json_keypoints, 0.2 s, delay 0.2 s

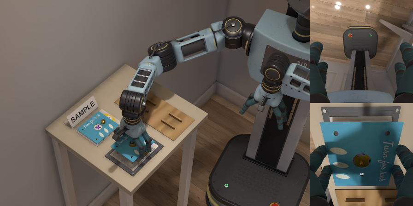R 558 -385 51, 0 0 -100, -19 -98 0, 100, tips 19 -57 131, 19 59 132, -19 59 132, -19 -58 132. L 348 -11 204, 0 0 -100, 0 -100 0, 112, tips 19 66 131, 19 -66 131, -19 -66 131, -19 66 131. Base. Camera 1484 165 1496, -59 -30 -75, -47 88 2
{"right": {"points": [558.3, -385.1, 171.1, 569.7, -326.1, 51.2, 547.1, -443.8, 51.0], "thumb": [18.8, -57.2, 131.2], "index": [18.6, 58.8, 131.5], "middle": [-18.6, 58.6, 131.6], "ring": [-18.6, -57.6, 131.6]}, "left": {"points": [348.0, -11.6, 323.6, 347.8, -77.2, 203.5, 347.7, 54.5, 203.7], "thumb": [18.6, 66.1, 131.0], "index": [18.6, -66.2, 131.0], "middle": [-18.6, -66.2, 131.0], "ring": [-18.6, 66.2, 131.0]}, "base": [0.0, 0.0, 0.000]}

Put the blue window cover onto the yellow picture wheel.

{"right": {"points": [558.4, -384.4, 156.0, 568.3, -332.8, 36.0, 548.9, -435.9, 35.9], "thumb": [18.8, -50.8, 132.5], "index": [18.6, 48.8, 133.6], "middle": [-18.6, 48.7, 133.6], "ring": [-18.6, -48.3, 133.5]}, "left": {"points": [348.4, -11.5, 323.5, 348.1, -77.1, 203.4, 348.0, 54.6, 203.6]}}
